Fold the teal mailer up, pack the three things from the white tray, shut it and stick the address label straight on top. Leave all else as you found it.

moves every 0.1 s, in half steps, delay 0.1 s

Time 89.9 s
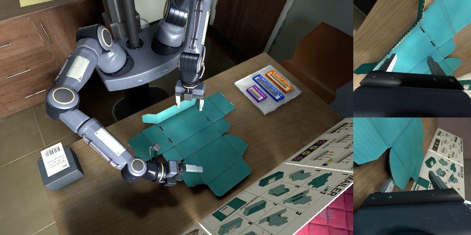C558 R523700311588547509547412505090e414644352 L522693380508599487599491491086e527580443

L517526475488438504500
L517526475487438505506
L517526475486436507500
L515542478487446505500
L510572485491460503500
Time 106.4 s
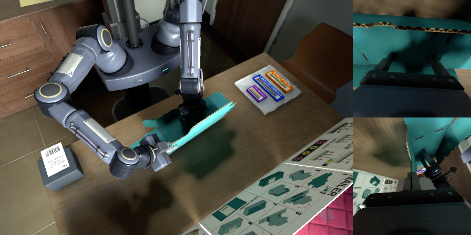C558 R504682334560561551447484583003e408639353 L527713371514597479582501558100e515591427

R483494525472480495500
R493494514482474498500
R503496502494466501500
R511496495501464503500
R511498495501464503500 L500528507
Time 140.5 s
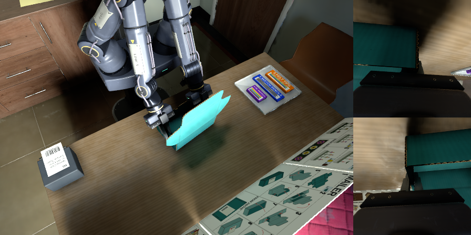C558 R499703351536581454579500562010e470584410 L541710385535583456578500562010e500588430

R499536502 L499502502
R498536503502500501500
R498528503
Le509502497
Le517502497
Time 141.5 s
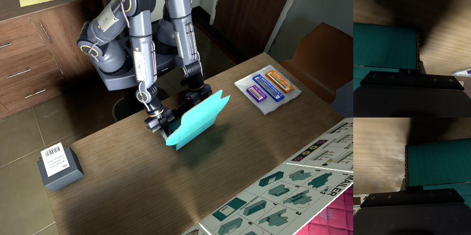C558 R499710351536582455578500562010e475590407 L541710385534583456579501561016e503588430

L501520503498500496492
R497514501 L503510502
R497506501 L503502502
R499504502 L502500501
hold
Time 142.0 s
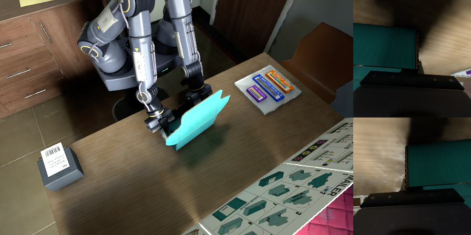C558 R499710351535582456578500562009e474589407 L541710385534584457578500562010e502588430

hold
L500502500495502497497
hold
hold
R499498502500500500500 L499498502500500500500
hold
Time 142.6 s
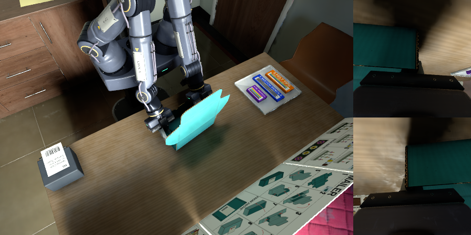C558 R499710351535582456578500562009e474589407 L541710385534583457578500562009e502588430

hold
L499500502
hold
hold
R500500500498500499531 L499500502500500500531
hold
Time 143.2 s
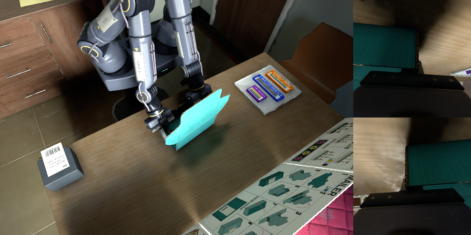C558 R499710351536582456578500562009e474589407 L541710385534583457578500562009e502588430

hold
hold
hold
hold
hold
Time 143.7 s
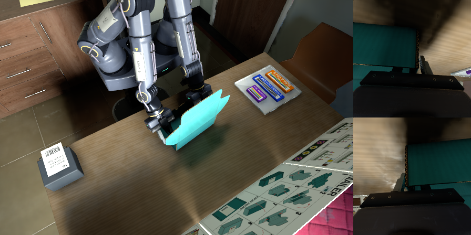C558 R499710351536582456578500562040e474589407 L541710385534584457578500562040e502587430

hold
R499500502500500500500
hold
R498498503 L498498503498500499500
R490484510497500501500 L489480512495502497500
R483466522 L482456524
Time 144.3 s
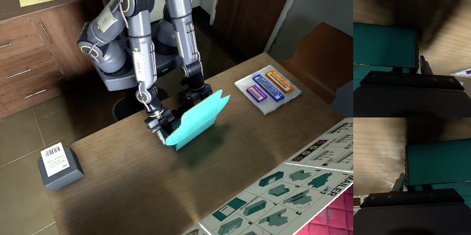C558 R499709352535582456578500562040e474588409 L541710386534583457579500562040e502586432

R472440534498502499500 L471426539498500499500
R464424539501502498500 L466406547503498502528
R463430526513506495500 L483406539512498508500
R464442507527512489500 L505412528520498516500
R471456490529514489500 L523432520522498517500
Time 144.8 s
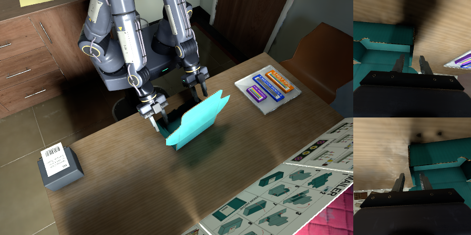C558 R491693359537584459580493559040e447572410 L535688396531586460579501562046e490572456

R477468480527514489500 L539460521517500511500
R484480477526512491500 L552486523510500507500
R487486479523510491500 L555496523507500504500
R486486478524512490500e430522460 L556498524507502504500
R483484472532516488500e438524463 L572500529508502506500
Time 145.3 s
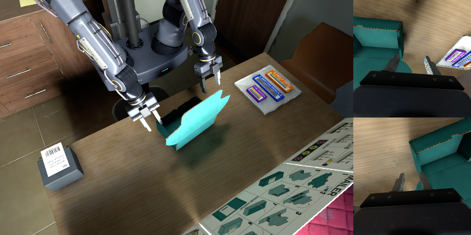C558 R485686354541588476585473545040e417575394 L547681401522593471579500562068e501569460

R482482466540518484500e441530462 L589500533510504507500
R481480460546522483500e449532461 L601502540512504508500
R482478459548524482500 L611502543513504509500
R488480461551526486500 L615502544513504509500
R496484463553528493500 L614502546513504509500
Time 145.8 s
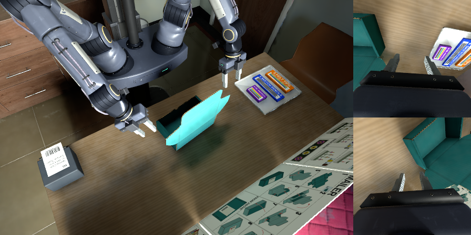C558 R480681343552585502585448511040e405583384 L574681410514597481581500559068e524571458

R504486469553528500500 L614504546513504509500e573532474
R510488475553528504500 L614504546513504509500e572540469
R515490478552528506500 L612502545512504508500e572546472
R517490478553528507500 L617502545512504508500
R517488478552526506500 L607514541512504508500
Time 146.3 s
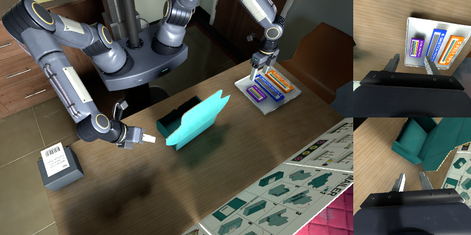C558 R482677335556578529581455462040e412593373 L606682422505600493584500555068e544583451

R517488478553528507500 L598534540512504508500
R517490478553528507500 L569552530508502506500
R517490478554528505500 L532562514
R512490482545524504500 L503546502
R507492486535518505500 L496518499
